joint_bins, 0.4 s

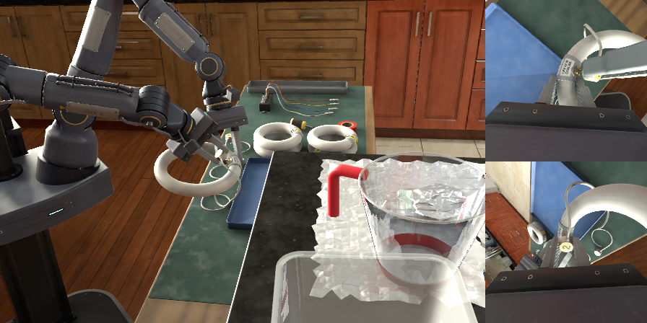R joints -49 72 8 51 12 42 51, 416 402 208, -3 67 -74, -16 -73 -66, 24. L joints 63 9 22 111 10 34 117, 398 445 172, 45 -12 -89, -17 -98 5, 33. Torso joints 505. Camera 1408 -173 824, -73 47 -49, 57 82 -6

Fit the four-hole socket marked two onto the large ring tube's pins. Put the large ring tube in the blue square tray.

125 133 125 123 128 126 133 0 128 128 128 128 128 128 128 0 128
